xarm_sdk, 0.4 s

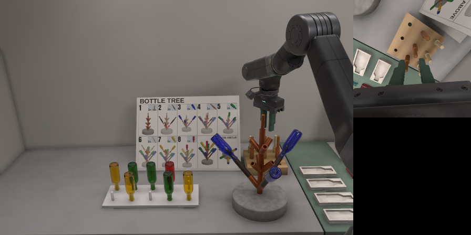R 570 -414 175, -1 0 -100, 97 -25 -1, 27. Base. Camera -10 685 712, 64 -67 -37, -73 -68 -5
arm.set_servo_cartesian([570.1, -414.0, 175.0, -179.4, 0.1, 75.4])
arm.set_gripper_position(211)
base.move(0.0, 0.0, 0.0)

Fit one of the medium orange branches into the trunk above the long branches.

arm.set_servo_cartesian([578.5, -418.3, 163.8, -179.8, 0.2, 75.2])
base.move(-0.1, 0.1, 0.0)
